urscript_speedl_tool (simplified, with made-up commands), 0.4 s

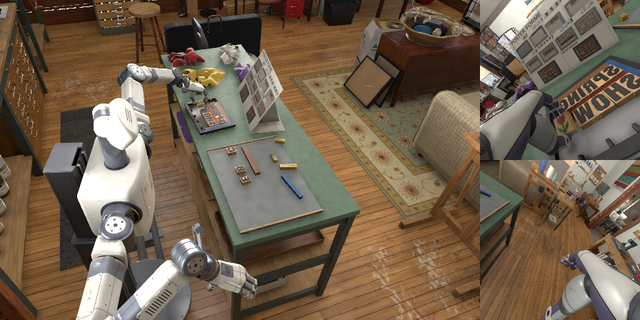R 4 980 482, 0 100 0, 100 0 7, 96, tips 15 -12 123, 21 106 124, 4 106 125, -13 107 122, -28 104 102. L -188 1193 1676, 12 99 5, -91 13 -39, 37, tips 15 -20 124, 24 -72 125, 7 -72 125, -10 -43 56, -22 -42 51. Base. Camera 1249, 2 70 71, 100 -3 0

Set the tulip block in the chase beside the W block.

right: speedl(in_tool([0.000, 0.000, 0.000, 0.00, 0.00, 0.00]), a=5)
right: rq_move(0)
right: set_thumb([0.000, 0.000, 0.000])
right: set_index([0.000, 0.000, 0.000])
right: set_middle([0.000, 0.000, 0.000])
right: set_ring([0.000, 0.000, 0.000])
right: set_little([0.000, 0.000, 0.000])
left: speedl(in_tool([0.005, 0.002, 0.053, 0.02, -0.01, 0.00]), a=5)
left: rq_move(196)
left: set_thumb([0.000, 0.006, 0.002])
left: set_index([0.001, -0.004, 0.001])
left: set_middle([-0.001, -0.003, 0.000])
left: set_ring([0.000, 0.000, 0.000])
left: set_little([0.000, 0.000, 0.000])
set_base([0.000, 0.000, 0.000])
